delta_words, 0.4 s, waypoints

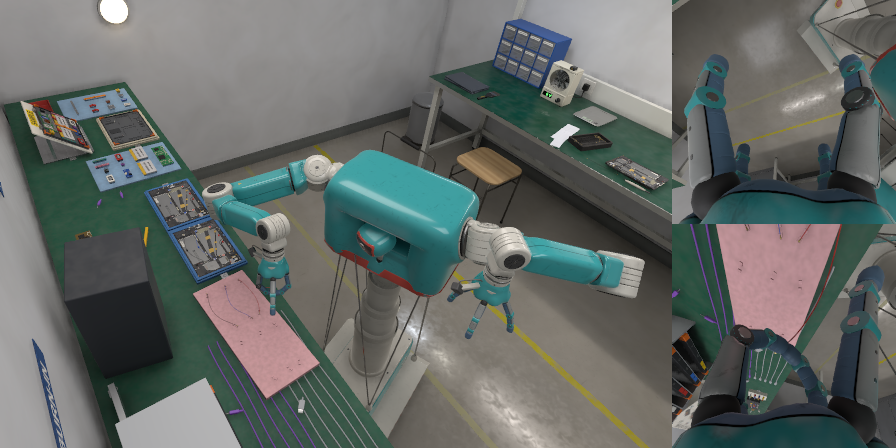R -107 1023 820, 2 96 -27, 100 0 7, 0, tips 0 -4 111, 86 0 117, 0 6 111, -83 0 118. L 397 843 649, 0 100 0, -84 0 55, 126, tips 0 73 123, 73 0 123, 0 -73 123, -73 0 123. Base. Camera 1181, 5 67 74, 100 -7 0

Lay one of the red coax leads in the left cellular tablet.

R left 74 away 102 tipaway 1 ccw 4 open 1t500503498i504500497m500496498r498500499 L right 0 tipaway 0 B500500500
